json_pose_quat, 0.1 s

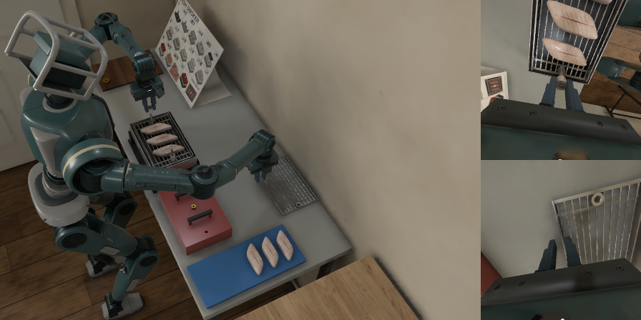R 601 -257 838, 0 0 -100, 100 1 0, 18. L 329 120 981, 0 0 -100, -100 -1 0, 18. Base. Camera -24 -1195 2319, 31 55 -78, 89 -46 3
{"right": {"position": [0.601, -0.257, 0.838], "rotation": [0.001, -0.705, -0.709, -0.001], "gripper": 0.018}, "left": {"position": [0.329, 0.120, 0.981], "rotation": [0.001, -0.709, 0.705, 0.002], "gripper": 0.018}, "base": [0.000, 0.000, 0.000]}

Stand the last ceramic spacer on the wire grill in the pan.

{"left": {"position": [0.329, 0.120, 0.969], "gripper": 0.013}}
